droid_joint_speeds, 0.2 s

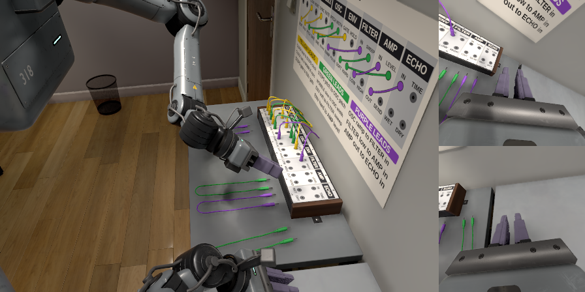R joints 52 48 -120 106 38 -50 -106, 462 -203 118, 78 9 -61, 11 -99 0, 16. L joints 61 29 -121 108 40 -69 -81, 485 42 202, 82 -15 -55, 9 -92 37, 16. Torso joints 669. Base. Camera 336 -499 729, 3 78 -63, 100 -8 -5

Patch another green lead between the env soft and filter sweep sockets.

[0.06, -0.01, 0.13, -0.13, -0.36, 0.11, 0.21, 0.83, 0.26, -0.90, -0.69, -0.53, 0.41, -0.92, -0.47, 0.83, 0.000, 0.000, 0.000, 0.00]
